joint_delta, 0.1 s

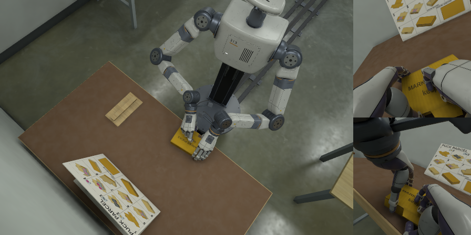R joints 27 32 -57 114 2 -52 71, 525 -14 20, 26 42 -87, 94 8 32, 28, tips 16 17 106, 16 78 108, 6 43 75, -10 40 66, -22 39 60. L joints 33 18 -47 105 11 -82 56, 561 30 25, 6 -17 -98, -100 -3 -6, 96, tips 14 1 125, 21 -112 120, 4 -114 121, -13 -109 120, -28 -107 100. Torso joints 717. Base. Camera 1004 29 1360, -37 -12 -92, -46 88 7

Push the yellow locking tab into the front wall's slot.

R529502492508574456479501t501500500i499500500m500500500r500500500l500500500 L500500500499501502499487t500471500i500518504m500517503r500500500l500500500
